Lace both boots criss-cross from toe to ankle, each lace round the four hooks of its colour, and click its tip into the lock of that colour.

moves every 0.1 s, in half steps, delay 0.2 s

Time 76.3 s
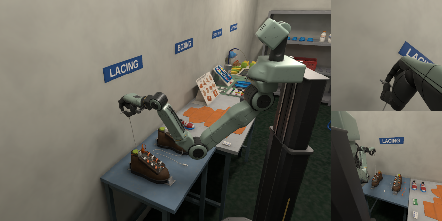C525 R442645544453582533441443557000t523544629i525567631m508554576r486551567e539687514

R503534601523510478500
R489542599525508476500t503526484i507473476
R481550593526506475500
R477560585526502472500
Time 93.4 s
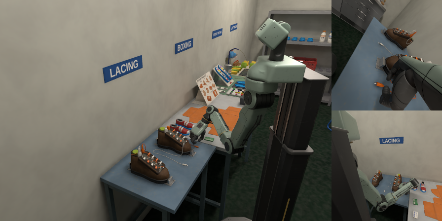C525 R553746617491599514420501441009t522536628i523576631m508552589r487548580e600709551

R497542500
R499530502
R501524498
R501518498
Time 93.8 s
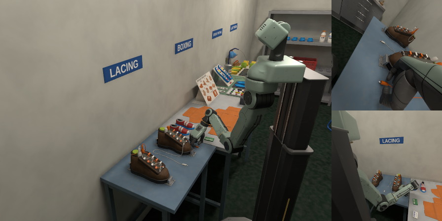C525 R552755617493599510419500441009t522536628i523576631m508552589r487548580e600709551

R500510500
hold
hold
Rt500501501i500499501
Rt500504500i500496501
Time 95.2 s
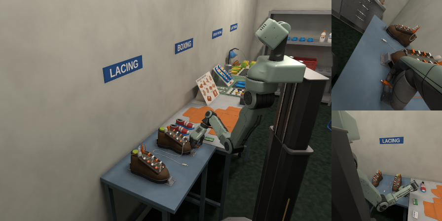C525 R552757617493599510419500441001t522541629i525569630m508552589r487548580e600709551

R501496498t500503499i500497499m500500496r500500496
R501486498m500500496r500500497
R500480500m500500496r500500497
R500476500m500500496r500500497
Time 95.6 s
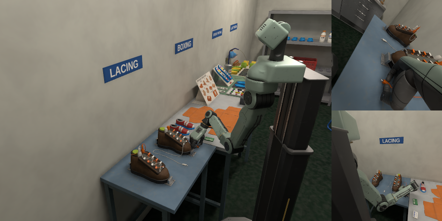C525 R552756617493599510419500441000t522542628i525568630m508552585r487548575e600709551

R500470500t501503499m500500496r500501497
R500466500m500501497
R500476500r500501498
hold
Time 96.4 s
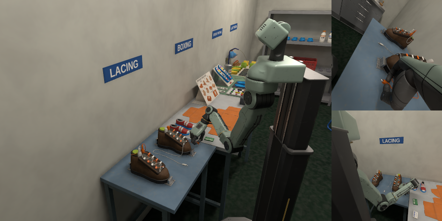C525 R553748617493599510419500441000t523542628i525568630m508553578r487550570e600708552

R511444493499522523500t501513494i502487493m499500500
R515428491498526527500i503487492m500500499r499500499
R517420488496526527500t502514494i503486492r499500498
R519410490493526528500m500501498
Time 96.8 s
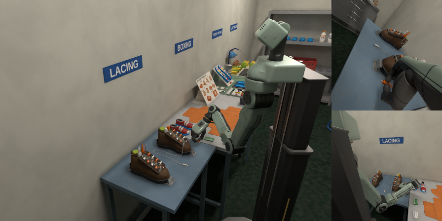C525 R553740616483598511413491451000t522543628i525567631m508553578r487551570e604710548

R520402491490524528500
R523398491488520527500r500501499
R523396491488518527500
R523392491487516525500
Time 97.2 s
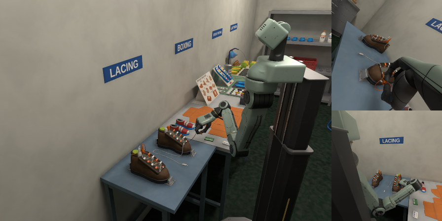C525 R557719614465593511410470469000t522544628i529567631m508554576r486551568e608711545

R523392491487512523500
R522394492486508520500t504513494i499486491
R520394491486504517500
R520392491487502515500
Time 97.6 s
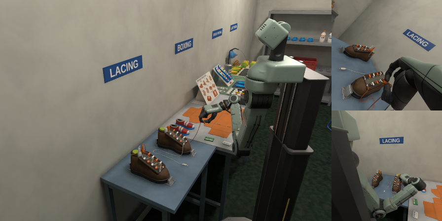C525 R561695612450586508414452482000t521544628i529567631m508554576r486552567e612710550

R519392490486502514500
R517392488486500511500
R514392489487498510500
R513392487487496510500
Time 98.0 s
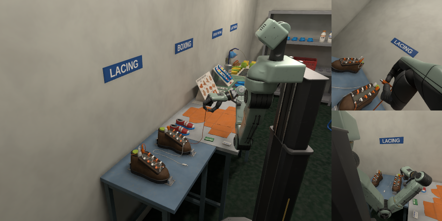C525 R565671609441581501419442489000t523544628i525567631m508554576r486552567e616704561

R511392486485496509500
R507390485486496507500
R503390484489496507500
R497392482489498507500
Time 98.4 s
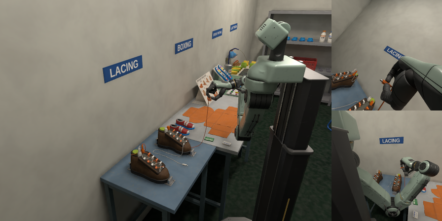C525 R568647606437577492423436493000t523544628i525567631m508554576r486552567e620695576

R492394478491498505500
R483394476492498506500
R473396473492498506500
R460402467494498508500
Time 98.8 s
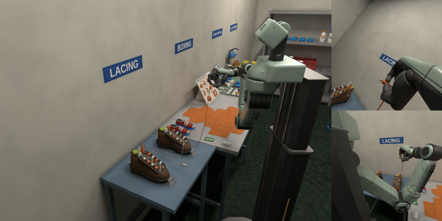C525 R567623601434574486426433497000t523544628i525567631m508554576r486552567e622681590

R447410464495496506500
R434426461495496506500
R419442460494496508500
R408462458492494506500
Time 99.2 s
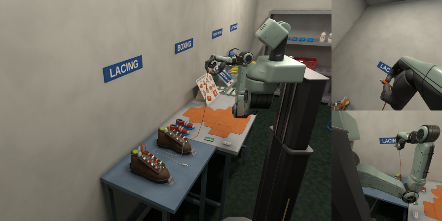C525 R557602594432571481428430498000t523544629i525567631m508554576r486552567e615668601

R401480457491494505500
R399494459491494505500
R399502459489494504500
R399510456490496502500
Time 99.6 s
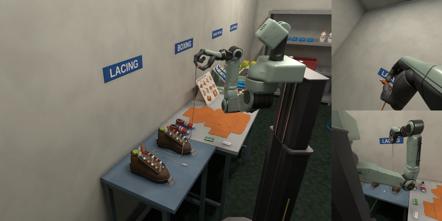C525 R536595585431567473431428499000t523544629i525567631m508554576r486552567e594666601

R400516455490496500500
R403522451490498500500
R406530451488498498500
R410538449490498497500
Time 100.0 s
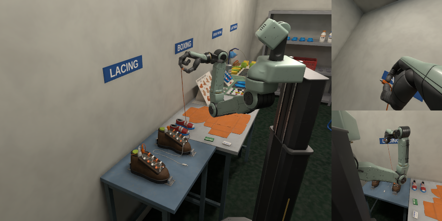C525 R514597575432564465431428502000t523544629i525567631m508554576r486552567e574670591

R415546446491500495500
R422552441489500494500
R427558438491500492500
R433562437492502491500
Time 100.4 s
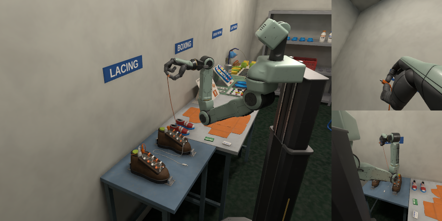C525 R495606564434563459429430507000t523544629i525567631m508554576r486552567e560678576

R440566438492502491500
R443572438492502491500
R444574439492502488500
R444576442493504486500t501513495i503485490
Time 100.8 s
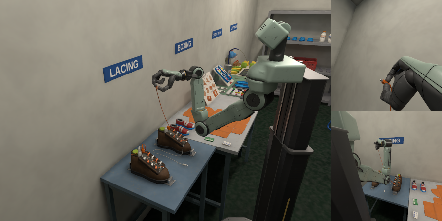C525 R480620550439564454424436512000t523544629i525567631m508554576r486552567e555688559

R443578446493506486500
R441580452495508488500
R438580459496508486500
R433580471496510486500
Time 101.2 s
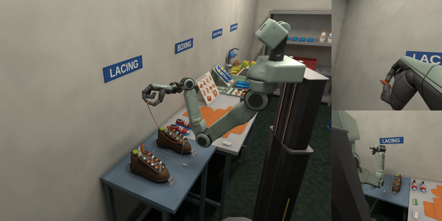C525 R467637537444567452418445518000t523544629i526567631m508554576r486552567e556696543

R427578482496512486500
R422576488499514486500
R419574495500514487500
R416572501500514490500
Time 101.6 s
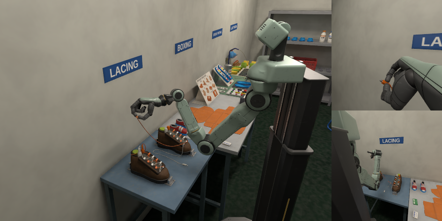C525 R452654531448572453414455526000t522544629i526567631m508554576r486552567e555698534

R414568507502514491500
R413566512504516493500
R411562515504516493500
R410552525507518495500
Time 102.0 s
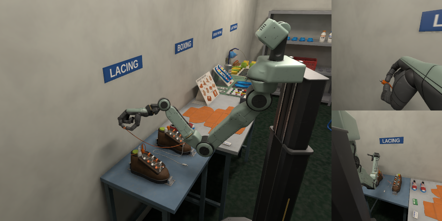C525 R433670532451576459414462534000t522544629i526567631m508554576r486552567e551696531

R417538533507518498500
R448520522504512501500
R482504509
hold
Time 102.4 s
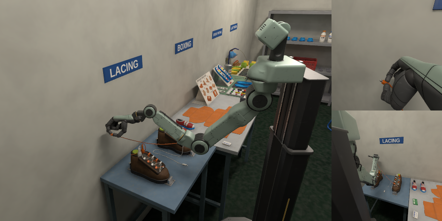C525 R415681537450580467416465542000t522544629i526567631m508554576r486552567e543690530

R503496503502502501500t502508496i501488491m500500499
Rt502504498i500492494
R499500502
hold
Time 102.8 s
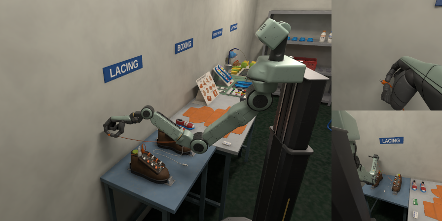C525 R414681538449580468417464543000t523543629i525567631m508554576r486552567e544690530

Ri501493495
hold
R500496503
R504468524501506506500
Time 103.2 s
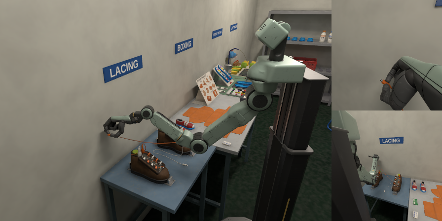C525 R414681538448580469417464543000t524542629i525567630m508554575r486552567e543690530

R509436549501512514500
R523416555500512516500
R538412549499510514500
R544414544497508516500t500507498i502492495
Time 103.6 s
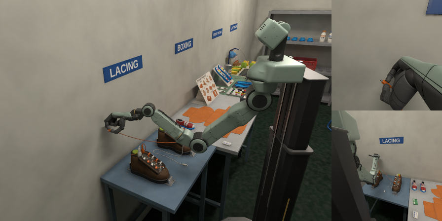C525 R415672545442576472423458547000t524542629i525567630m508554575r486552567e544690532

R547418544497508516500t500508497i502491494m500500501
R550418546497508513500t500510496i502490493
R552422550497508513500t500511495i502488492
R554426554497508513500t501513495i503487492
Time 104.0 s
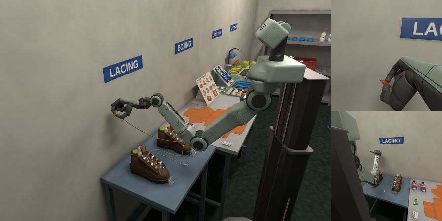C525 R425652555431568475431450553000t523542629i525567630m508554576r486552567e545690537

R554430557495510512500t501514494i503486491
R556434561495510512500
R558438565497510510500i503485490
R561444568497510510500t501511495i502486491
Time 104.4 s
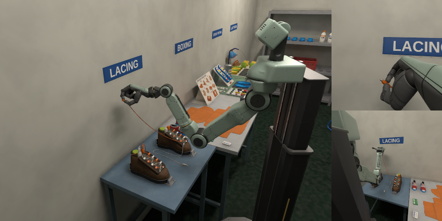C525 R437635568423561479441445559000t523543629i525567631m508554576r486552567e547689545

R564448568495512512500i502487491m500500499
R566454567495512509500t501509496i500488492
R571456565495512509500t501508497i499489493
R575460564497512510500t501506498i500491494
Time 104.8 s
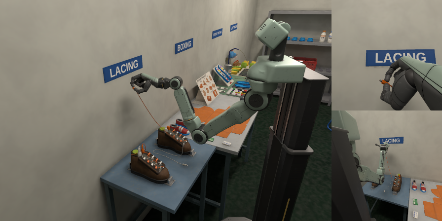C525 R451623583417553484451443566000t523544629i528567631m508554576r486552567e551688554

R576464562497512510500t501506498i502492494
R580466560495512509500
R583468560496514507500
R584472558496514507500t500505498i501492495
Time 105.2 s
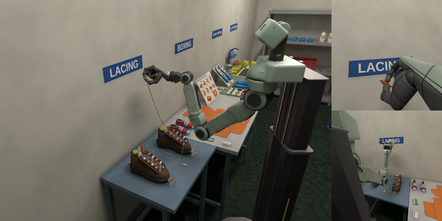C525 R468614597412546491462441571000t523543629i525567631m508554575r486552567e558687563

R584476556496514507500t500507497i501491494
R587478555496514507500t500506498
R588482554496514507500i501492495
R589486552496514507500i502492495
